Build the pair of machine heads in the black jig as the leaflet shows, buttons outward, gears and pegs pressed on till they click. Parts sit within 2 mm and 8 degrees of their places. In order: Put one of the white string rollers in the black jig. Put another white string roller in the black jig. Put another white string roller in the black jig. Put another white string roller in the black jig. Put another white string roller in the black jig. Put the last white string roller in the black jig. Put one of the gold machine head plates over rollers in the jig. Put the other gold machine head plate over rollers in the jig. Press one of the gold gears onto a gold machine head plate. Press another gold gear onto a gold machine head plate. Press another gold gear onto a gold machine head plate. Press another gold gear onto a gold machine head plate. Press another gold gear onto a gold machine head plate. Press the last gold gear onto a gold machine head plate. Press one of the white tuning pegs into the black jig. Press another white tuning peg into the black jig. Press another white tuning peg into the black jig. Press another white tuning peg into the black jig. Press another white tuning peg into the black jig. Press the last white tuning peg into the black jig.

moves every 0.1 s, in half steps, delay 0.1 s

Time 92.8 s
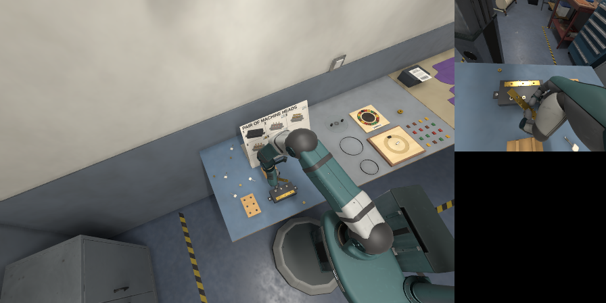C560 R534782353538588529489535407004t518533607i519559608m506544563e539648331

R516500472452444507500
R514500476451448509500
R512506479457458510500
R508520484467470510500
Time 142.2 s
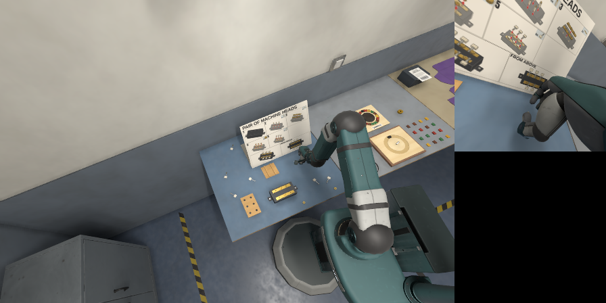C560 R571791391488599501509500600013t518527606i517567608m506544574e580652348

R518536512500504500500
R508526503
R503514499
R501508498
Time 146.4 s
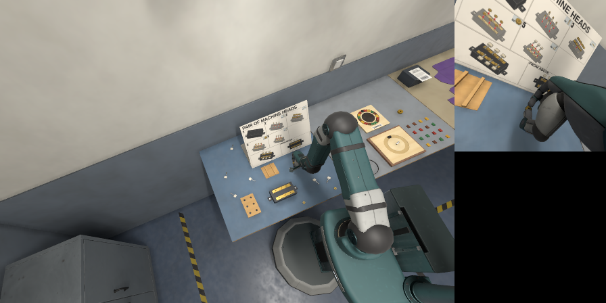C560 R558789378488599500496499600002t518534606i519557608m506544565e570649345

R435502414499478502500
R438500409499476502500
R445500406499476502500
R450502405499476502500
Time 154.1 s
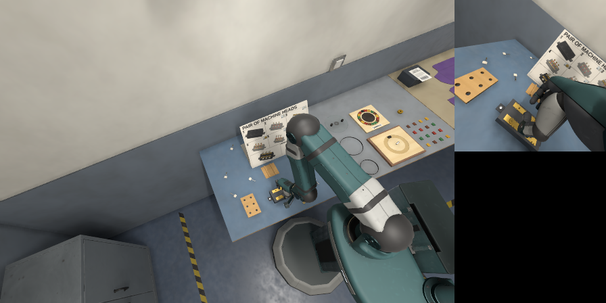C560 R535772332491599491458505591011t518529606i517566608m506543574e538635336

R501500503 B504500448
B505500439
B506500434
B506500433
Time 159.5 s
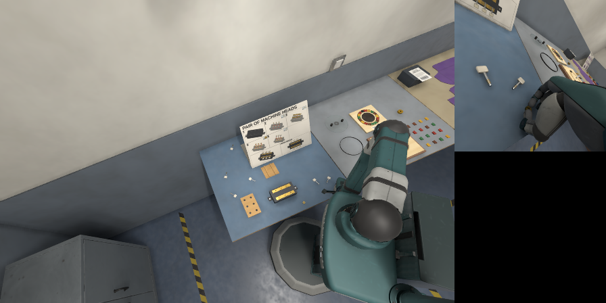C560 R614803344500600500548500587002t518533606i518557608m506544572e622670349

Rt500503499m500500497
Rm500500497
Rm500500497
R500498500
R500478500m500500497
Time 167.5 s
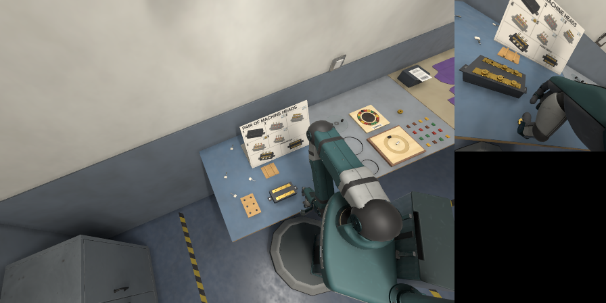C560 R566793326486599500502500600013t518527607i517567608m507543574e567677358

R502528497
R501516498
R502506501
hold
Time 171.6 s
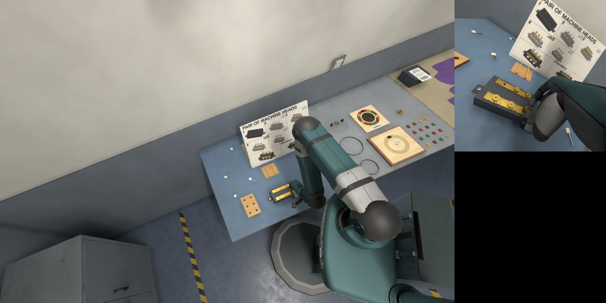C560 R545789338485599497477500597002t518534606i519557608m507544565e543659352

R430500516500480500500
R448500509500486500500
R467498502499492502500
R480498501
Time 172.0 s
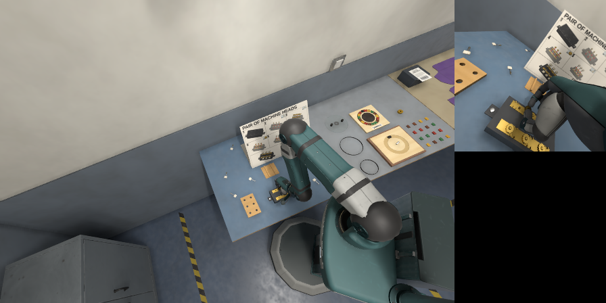C560 R532789342486599494464500593002t518534606i519557608m507544565e535655347

R492500502500498500500
R497500501
hold
hold
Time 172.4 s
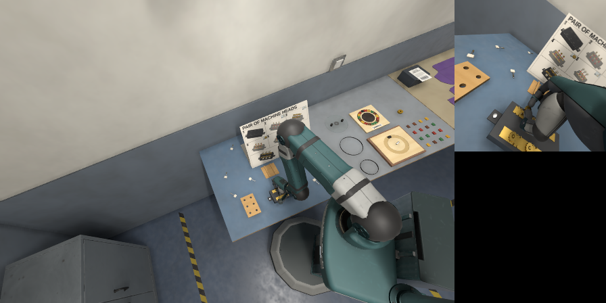C560 R530789342486599494463500593002t518534606i519557608m507544565e534655346

R501508498498500499500
R501514498497500498500
R500514500497500498500
R499514502
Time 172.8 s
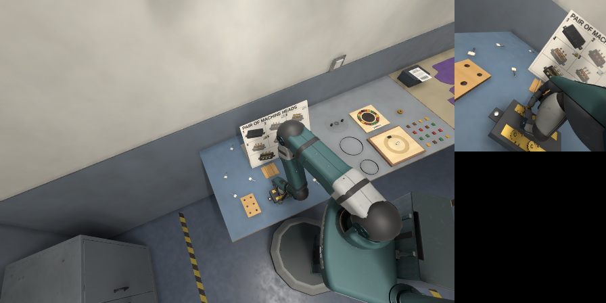C560 R530791341487599492463502593002t518534606i519557608m507544565e534656346

R500510500
R500508500
R500506500
R500506500
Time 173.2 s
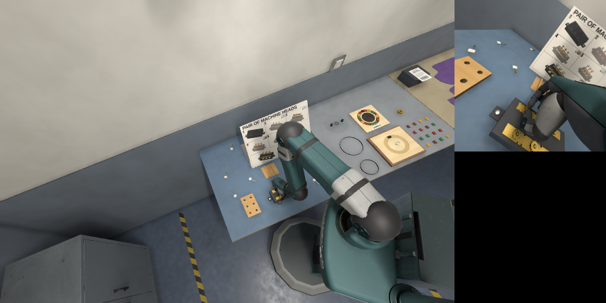C560 R530793342487599492463503593002t518534606i519557608m507544565e534658346

hold
hold
hold
R500504500t501506497i501493496
R500508500t502510495i502490494
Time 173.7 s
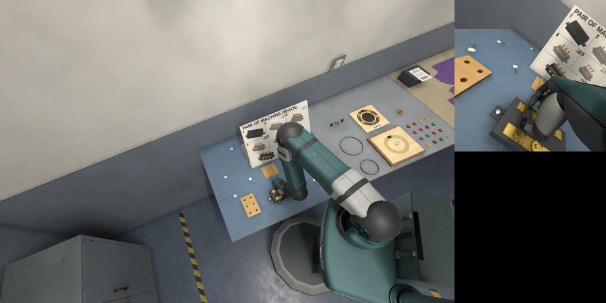C560 R530794342487599492463503593002t518534606i519557608m507544565e534659346

R500510500t502512494i502488493m500500499
R500514500i502488492m500501499
R501516498m500501498
R500518500i499487492
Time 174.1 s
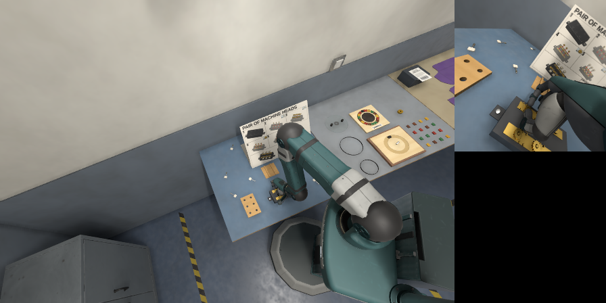C560 R530795342487599492463502593002t518534606i522557608m507544564e534660346

Rt500512495i496488494
hold
hold
R502514501
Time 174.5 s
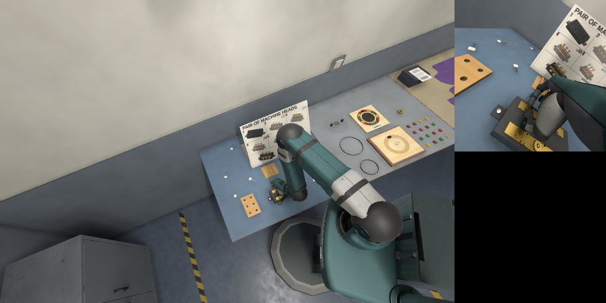C560 R530795341487599493463502593002t517535605i520558608m507545563e534660346

R500508500
R500500500
R500494500
R500490500i502487492
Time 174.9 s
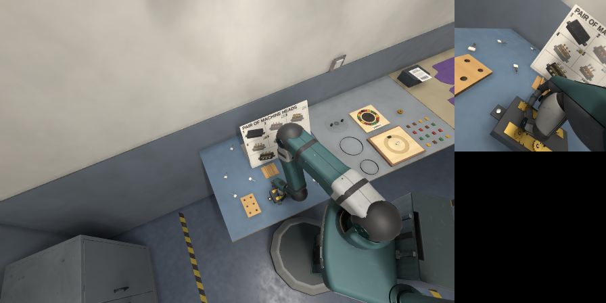C560 R530795341487599492463502593002t517534606i520557609m507545563e534660346

Rt502512493
hold
hold
R502502501t501512493
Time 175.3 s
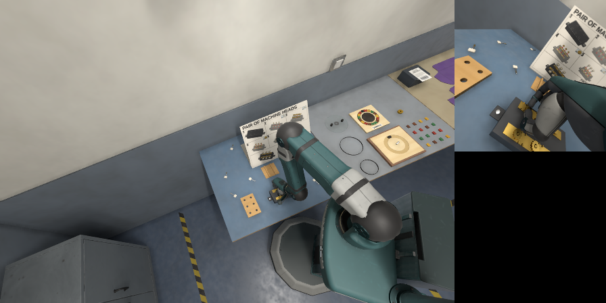C560 R530793341487599492463503593002t518534606i518557609m507545563e534658346

R502506501t501509496i502490494
Rt500503498i501496498
R500502500t500499500i500501500
Rt500496501i499503500
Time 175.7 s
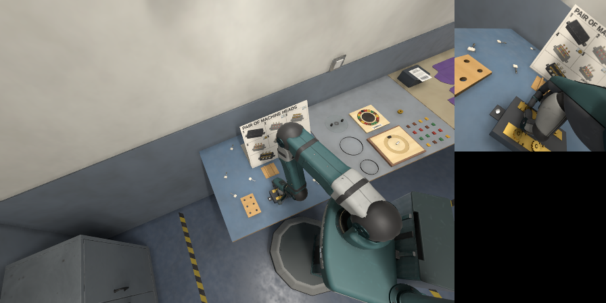C560 R530794342487599492463503593002t518534606i518557609m507545563e534659346

Rt500494502i499506500
Rt500493500i499509499m500499505
Rt500497499i499506499m500499506
Rt500500499i500503499m500500506
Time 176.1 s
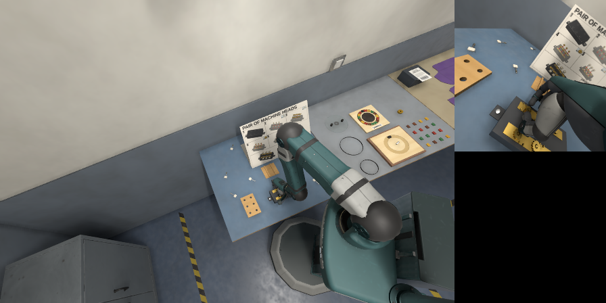C560 R530794342487599492463503593011t518528607i518563609m507545564e534659346

Rm499500506
Rm499499505
Rm500499504
Rm500500502
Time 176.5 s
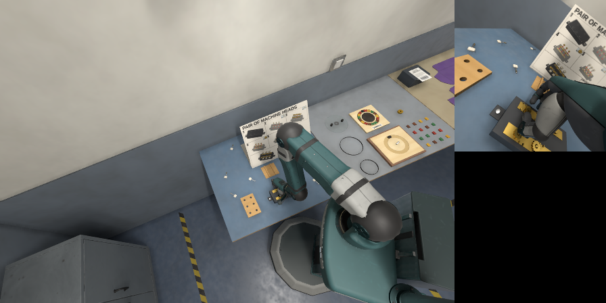C560 R530794342487599492463503593012t518528607i518566608m506544573e534659346

hold
R500496500
R500478500
R495460504t499494500i499506500
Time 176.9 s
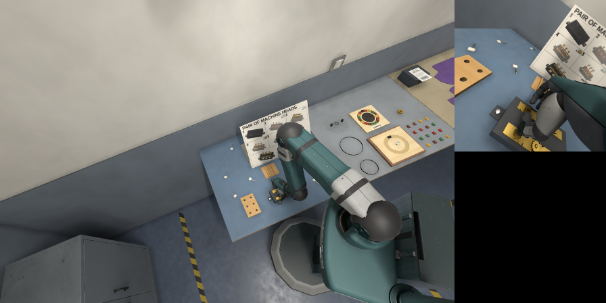C560 R530792342487599492463503593012t518528607i518566608m506544574e534657346

R472458517497496498500t498485505i498517507
R447466532494494498500t498483513i497524517
R428478541492492497500t500480516i499516515
R418492544491492496500t501487512
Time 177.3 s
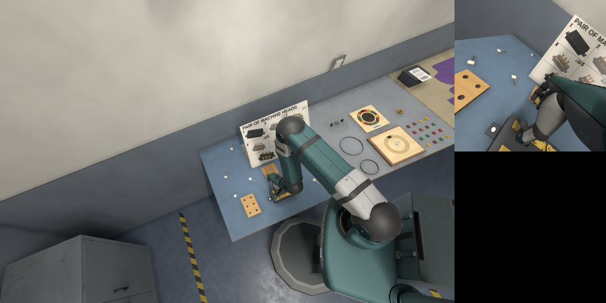C560 R520785348489599488459507591042t516510619i515590623m506544574e531645343

R427506538493492496500i501502502
R441518528495494497500i500502501
R463524516497496498500t500499500
R484526506t499499500
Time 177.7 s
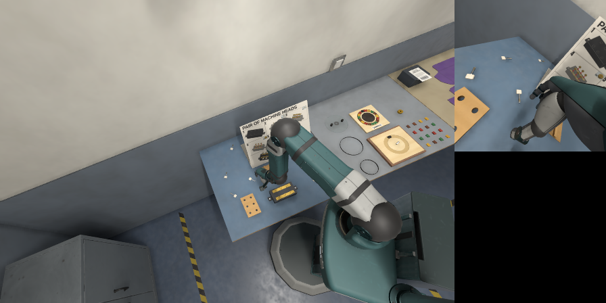C560 R508788354492598483455512589050t517503625i515592625m506544574e528644340

R496520502t498499500
R500514500
hold
hold
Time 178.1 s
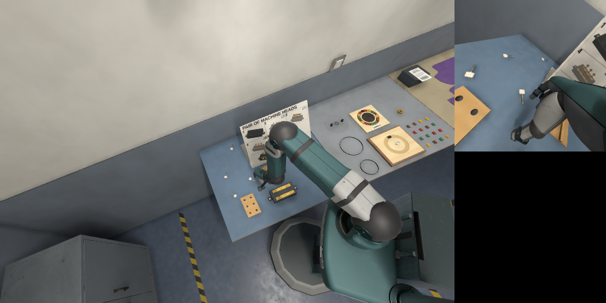C560 R507792354492598483455512588051t515502624i515591626m506544574e526649340

hold
R501516498
R501532498
R497530493500498500500
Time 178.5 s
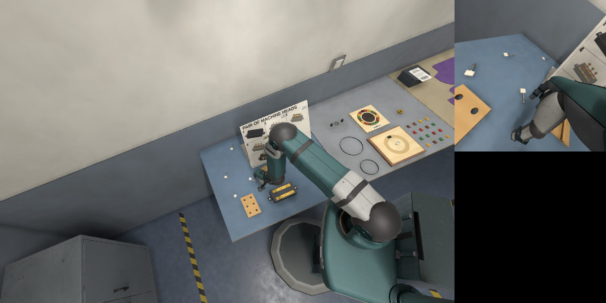C560 R507794354492598483455512588051t515502625i515591626m506544574e526650340

R494518487
R493508481500496500500
R493502478500494500500
R492500483
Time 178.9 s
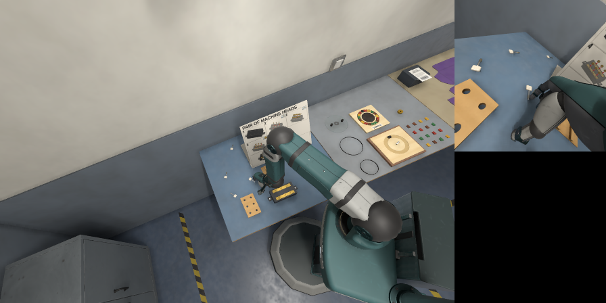C560 R506798351493598483453512587051t515502625i515591626m506544574e525655339

R493500488500498500500
R496500495500498500500
hold
hold
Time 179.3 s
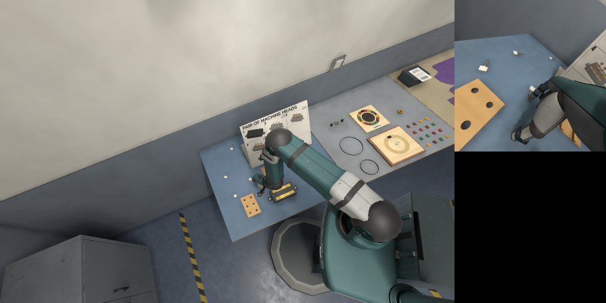C560 R505798349493598483451512586051t515502625i515591626m506544574e523655338

R497484505502500501500t500502499i500497497
R491474513503502502500t501507494i500489485
R478490529507502507500t500510488i500493490
R465512542511500509500t500504493i500497492
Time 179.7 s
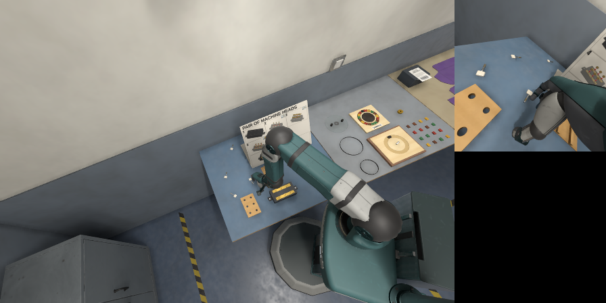C560 R502795352490598486451508587038t516509619i515581615m506544574e523653338

R467518536509500508500t499503493i500499496
R475514527507500507500t499501499i500498499
R485508519t500506499i501494499m500500498
R493504510503500502500t500502497i500499500m500500501
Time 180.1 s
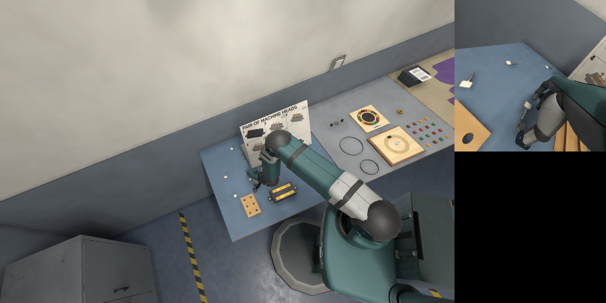C560 R496798359486599491451501587034t515513614i515579613m506544574e523658338

R497502505t500503499i500497499m500500499
Rt500506499i500495498m500500497
Rt500498497i500502498m500500501
Rt500499499i500502500m500500501
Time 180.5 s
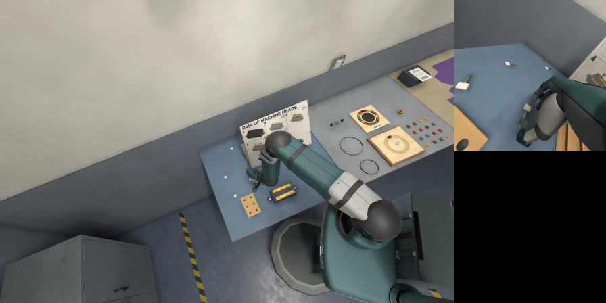C560 R496798360485599491451500587027t515518612i516575611m506544572e523659338

Rt500496498i499505500m500500502
R500508500t500498499m500500501
R500514500
R501518498
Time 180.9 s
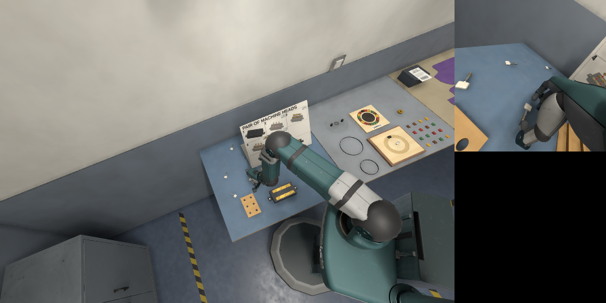C560 R496799360485599491451500587033t515514610i515580611m506544574e523659338

R501520498
R500516500
R500512500
hold
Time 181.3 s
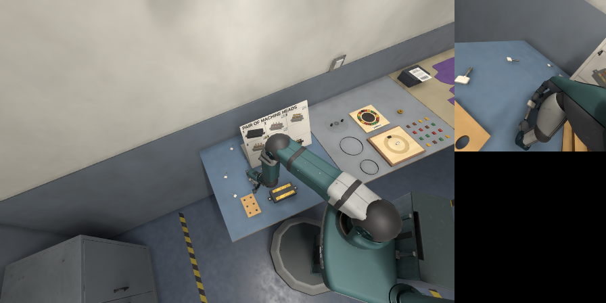C560 R496803359485598491451500587033t515514609i515580611m506544574e523663338

hold
Rt501505497i501495497
hold
hold
Rt501505499i501495499
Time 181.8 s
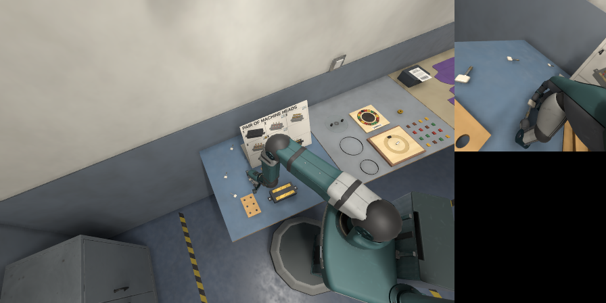C560 R496803359485599491451500587028t516517607i516577608m506544574e523664338

R500500500i501495500
Rt500501500i500499500
Ri500499500m500500499
Rt499503499i500496498m500500497
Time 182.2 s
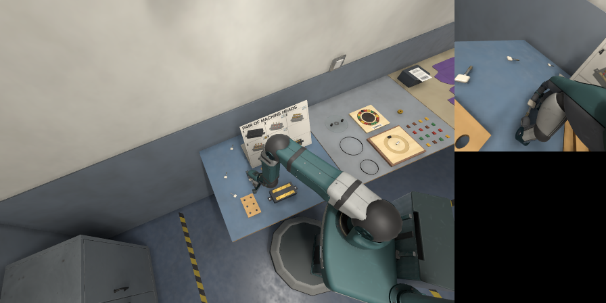C560 R496803359485598491451500587025t517519606i516574608m506544574e523664338

hold
Rt500504499m500500497
Rm500500497
Rm500500497
Rm500500497
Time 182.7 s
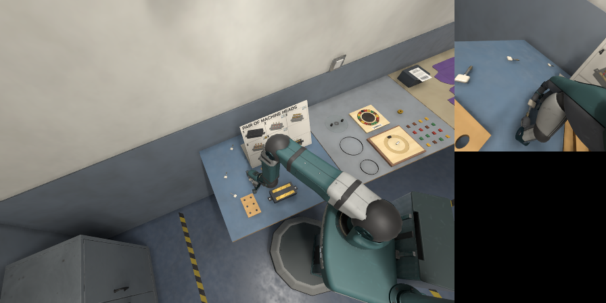C560 R496803359485598491451500587024t516520606i516574607m506544570e523664338

R500488500
R500468500m500500497
R504450498500502500500
R511436495m500500497
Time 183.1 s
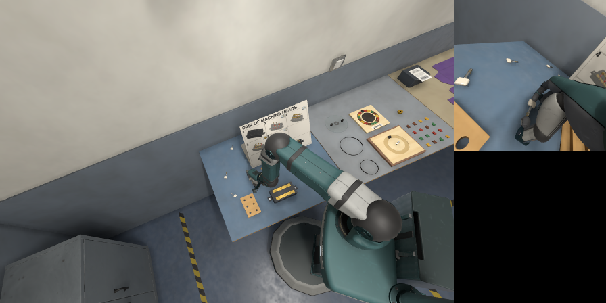C560 R496799359485598492451500587024t516520606i516574607m506544566e523658338

R532446485498504499500
R560472470498506499500m500501498
R579492461498508499500
R584498457499508497500
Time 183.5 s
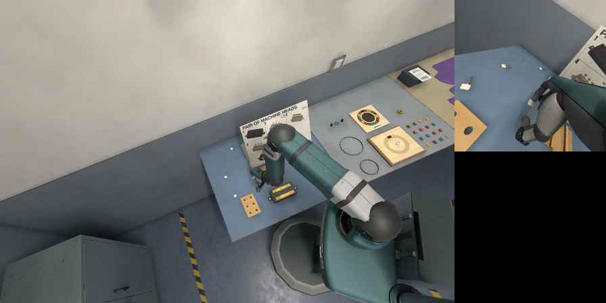C560 R503790356485598491454501589024t516520606i516574607m506544564e525650339

R580500455498508496500
R571502458497508498500
R554504466498508499500
R537506477
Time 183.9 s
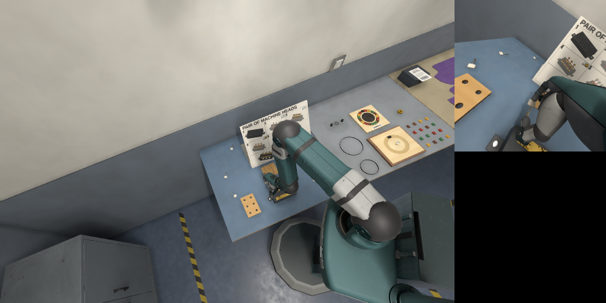C560 R522789345486599491460503592025t516520606i516574607m506545563e531653344

R522508485
R508510496
R503508499498500499500
hold
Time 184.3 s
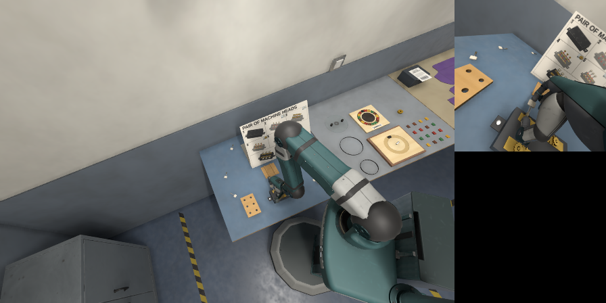C560 R526791343486599491461503592025t516520606i516574607m506545563e532655345

hold
R500506500501502503500
R500510500501504503500
R500510500
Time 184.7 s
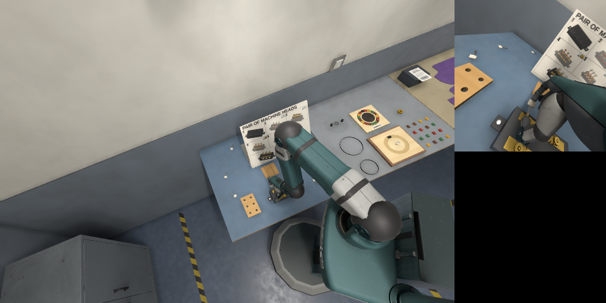C560 R526792343485599491462503593025t516520606i516574607m506545563e532657345

R502510501
hold
R502502501500502500500
R503502502
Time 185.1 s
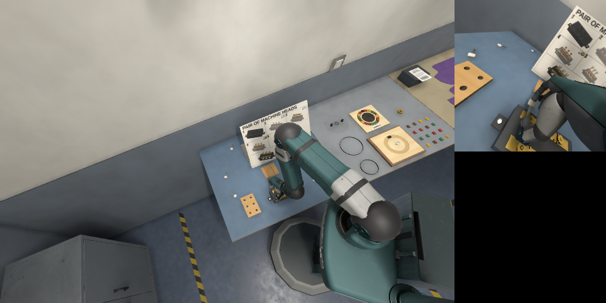C560 R526794343485598491463503593025t517520606i516574607m506545563e532658345

R503502502
R503502502
R503502502500502500500
R500502500500500500500
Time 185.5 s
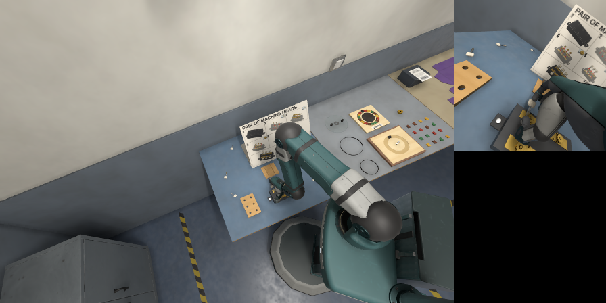C560 R527794343485598491464503593025t517520606i516574607m506545563e533658346

R497502498
hold
R498500499
hold
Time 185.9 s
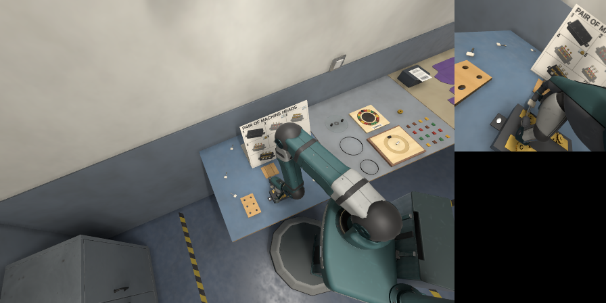C560 R526794343485598491464503593025t517520606i516574607m506545563e532658345

hold
R500504500t500506499i501494500
R500506500t501511497i502489497m500500501
R498510499t501517495i503483494
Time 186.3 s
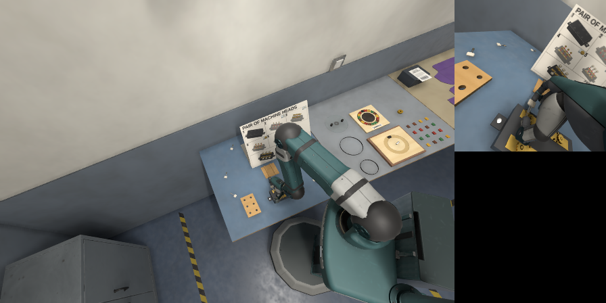C560 R526794343485598491464503593024t517520606i517574607m506545563e532658345

R500514500m501500500
R499516502m500500499
R499518502
hold
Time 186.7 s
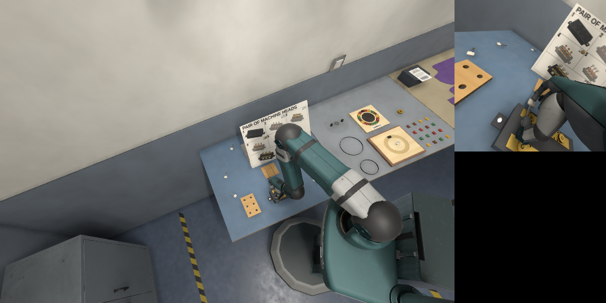C560 R526795343485598491464503593024t517520605i517574607m507545564e532659345

hold
hold
hold
R499510502
R500502500
